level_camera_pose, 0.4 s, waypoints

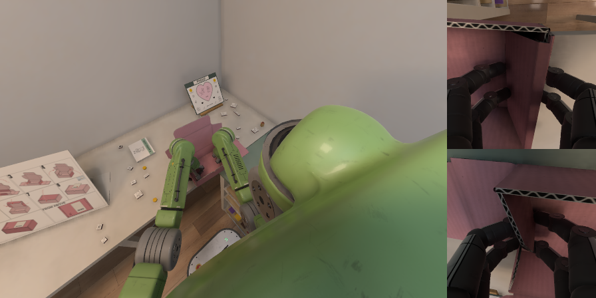R -9 711 462, -4 96 29, -76 16 -63, 0, tips 19 5 140, 18 21 146, -18 6 143, -18 -8 144. L -159 707 347, -2 100 10, -80 5 -60, 35, tips 18 25 146, 18 -26 146, -18 -21 145, -18 24 146. Base. Head -41 54. Camera 736, 0 81 58, 100 0 0
R498678365496596529424516437000t500500500i500500500m500500500r500500500 L460677337498600510420505440035t500500500i500500500m500500500r500500500 B500500500 E500500

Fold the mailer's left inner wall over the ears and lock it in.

R498680365497596529424517437000t500508495i500496501m500492496r500511495 L461679337496600503420499440040t501500500i500496501m500497502r500498500
